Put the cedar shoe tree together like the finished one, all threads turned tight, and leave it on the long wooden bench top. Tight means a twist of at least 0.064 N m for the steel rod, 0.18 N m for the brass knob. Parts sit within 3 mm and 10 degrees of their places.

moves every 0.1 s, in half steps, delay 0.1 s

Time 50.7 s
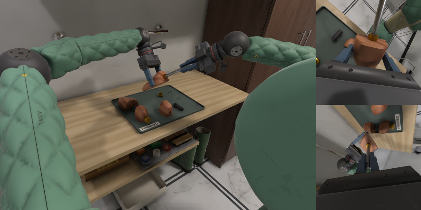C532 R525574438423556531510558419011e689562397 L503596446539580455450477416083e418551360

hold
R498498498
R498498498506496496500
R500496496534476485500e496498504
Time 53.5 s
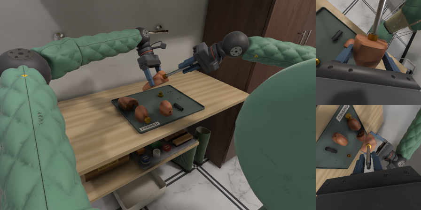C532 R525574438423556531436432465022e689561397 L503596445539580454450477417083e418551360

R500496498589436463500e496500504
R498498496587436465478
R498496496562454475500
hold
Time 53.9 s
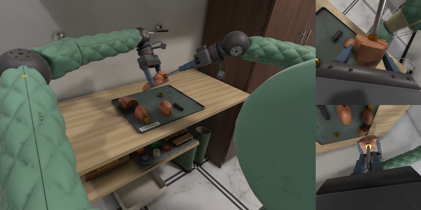C532 R525574438423556530455486412022e689562397 L503596445539580454450477417083e418551360

R500496498506496496500
hold
R498496498476518510500
R498496496442542523500
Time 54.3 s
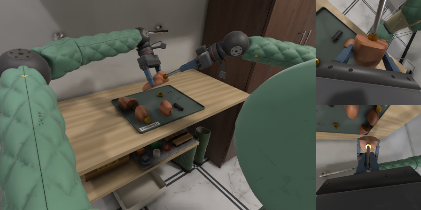C532 R525574438423556531463500407011e689562397 L503596445540580454450477416083e418551360

R498496496420560533500e498500504
R500498496415562535500
R500496496413562535500
R500496498413564537500
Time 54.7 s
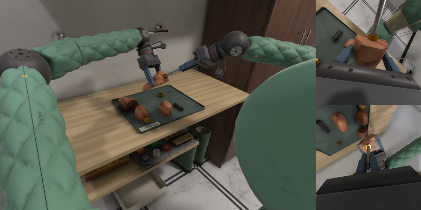C532 R525574438423556531439451438011e689561397 L503596445539580454450477417083e418551360

R498496498411564535500e496502506
R498498496413564535500
R498498496413564535500
R500498496415562535500e496504504
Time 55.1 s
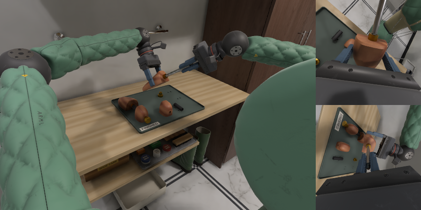C532 R525574438423556531444418510011e689562397 L503596446539580454450477417083e418551360

R500496498413564537500
R500496496413564535500
R498496496415562535500e496498504
R498498496413564535500
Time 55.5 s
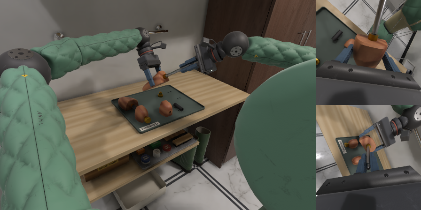C532 R525574438423556531483436574011e689562397 L503596445539580454450477417083e418551360

R498496496413564535500
R500496496413564535500
R500496498413564537500e496502504
R500498498411564537500
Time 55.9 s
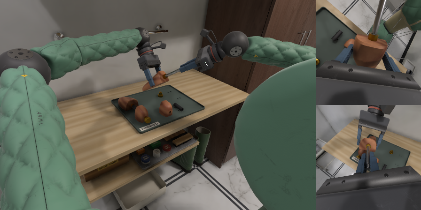C532 R525574438423556531532492594011e689562398 L503596445539580454450477417083e418551360

R498496496411564537500
R498496496415562535500
R498496496413562535500e496500504
R498498498411564537500
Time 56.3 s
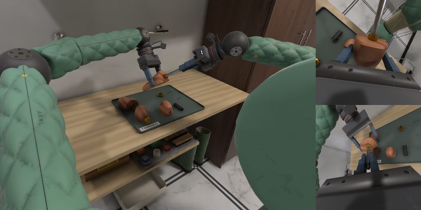C532 R525574438423556531562554556011e689562398 L503596445539580454450477417083e418551360

R500496496413562535500
R500496496413562535500
R498496496411564535500e496502506
R498498496411564535500
